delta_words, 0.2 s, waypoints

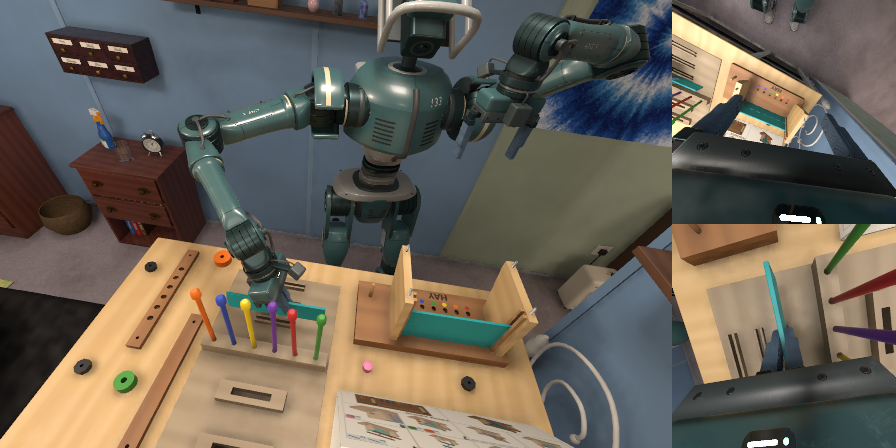R -55 630 379, 37 93 -9, -13 -4 -99, 5. L 339 303 564, 0 100 0, 99 0 13, 110. Base. Camera 719, 6 69 72, 100 -9 0

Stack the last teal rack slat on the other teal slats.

R right 19 up 43 away 16 tipnear 4 close 5 L right 0 B500500500
